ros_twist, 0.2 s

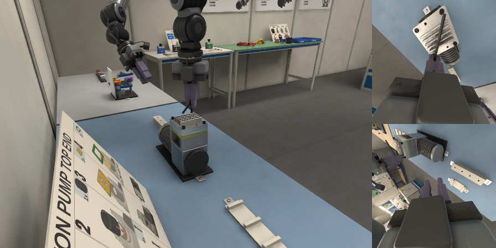R 299 -293 228, 0 71 -70, 0 -70 -71, 20. L 347 -27 199, 0 0 -100, 43 -90 0, 4. Base. Camera 854 408 434, -67 -61 -42, -66 75 -3

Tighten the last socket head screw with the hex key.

right_twist: {linear: {x: 0.000, y: 0.000, z: 0.000}, angular: {x: 0.00, y: 0.00, z: 0.00}}
right_gripper: {position: 0.020}
left_twist: {linear: {x: -0.004, y: 0.000, z: 0.007}, angular: {x: 0.00, y: 0.02, z: 1.96}}
left_gripper: {position: 0.000}
cmd_vel: {linear: {x: 0.000, y: 0.000}, angular: {z: 0.00}}
